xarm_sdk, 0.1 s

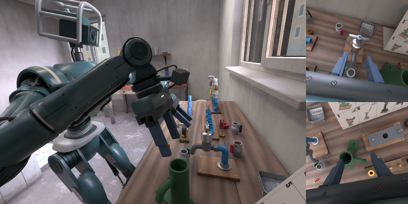R 505 -276 1038, 33 -5 -94, -10 -99 1, 64. L 527 -41 986, 71 -2 -70, -2 -100 0, 42. Base. Camera 570 -560 1222, -31 91 -28, 95 30 -9
right.set_servo_cartesian([505.3, -276.1, 1038.3, 179.3, -19.5, -5.8])
right.set_gripper_position(492)
left.set_servo_cartesian([527.1, -40.8, 985.7, 179.7, -45.3, -1.2])
left.set_gripper_position(322)
base.move(0.0, 0.0, 0.0)

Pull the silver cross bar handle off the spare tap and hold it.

right.set_servo_cartesian([505.3, -276.2, 1038.3, 179.3, -19.5, -5.8])
left.set_servo_cartesian([540.1, -40.6, 979.7, 179.7, -45.2, -1.2])
base.move(-0.1, 0.0, 0.0)
